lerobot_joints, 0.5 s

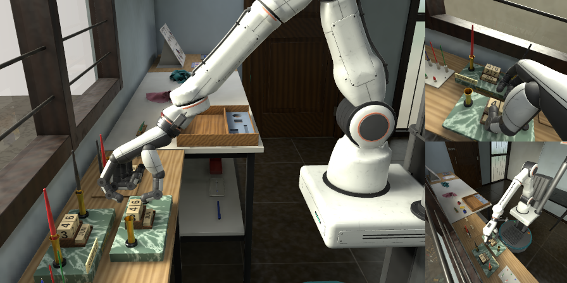R joints 2 15 123 -88 -21 111, 640 92 90, 4 36 -93, 100 -2 4, 23, tips 24 36 155, 24 97 157, 9 62 105, -14 57 94, -30 55 85. Torso joints 478. Base. Camera 458 903 592, -2 -92 -39, -100 2 -1
{"j1.pos": 2.5, "j2.pos": 15.4, "j3.pos": 122.6, "j4.pos": -88.1, "j5.pos": -20.6, "j6.pos": 111.0, "grip.pos": 17, "thumb_x.pos": 24.0, "thumb_y.pos": 35.6, "thumb_z.pos": 154.9, "index_x.pos": 24.1, "index_y.pos": 97.3, "index_z.pos": 156.5, "middle_x.pos": 9.2, "middle_y.pos": 61.5, "middle_z.pos": 105.0, "ring_x.pos": -13.8, "ring_y.pos": 57.4, "ring_z.pos": 93.9, "little_x.pos": -30.0, "little_y.pos": 55.3, "little_z.pos": 84.8, "t1.pos": 478.3, "forward.pos": 0.0, "left.pos": 0.0, "turn_left.pos": 0.0}

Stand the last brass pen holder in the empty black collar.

{"j1.pos": 2.5, "j2.pos": 14.1, "j3.pos": 122.3, "j4.pos": -93.6, "j5.pos": -21.0, "j6.pos": 116.9, "grip.pos": 17, "thumb_x.pos": 24.4, "thumb_y.pos": 34.9, "thumb_z.pos": 154.9, "index_x.pos": 24.1, "index_y.pos": 97.7, "index_z.pos": 156.7, "middle_x.pos": 9.3, "middle_y.pos": 61.5, "middle_z.pos": 105.2, "ring_x.pos": -13.8, "ring_y.pos": 57.6, "ring_z.pos": 93.4, "little_x.pos": -29.7, "little_y.pos": 55.5, "little_z.pos": 84.2, "t1.pos": 478.3, "forward.pos": 0.0, "left.pos": 0.0, "turn_left.pos": 0.0}
